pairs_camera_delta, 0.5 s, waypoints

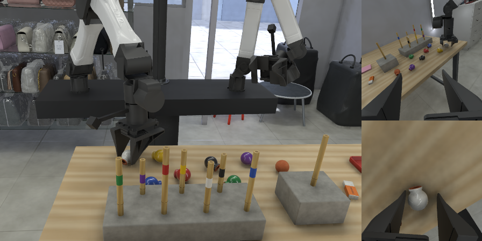R -146 95 832, 0 92 39, -71 -27 65, 58. L 266 -178 1032, -53 51 -68, -83 -16 53, 75. Camera 1252, 5 -91 -41

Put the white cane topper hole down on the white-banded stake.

R: position x=-1 y=-1 z=+0 rotation rx=+0.2 ry=+0.6 rz=+0.4 grip=-35 | L: position x=+0 y=+0 z=+0
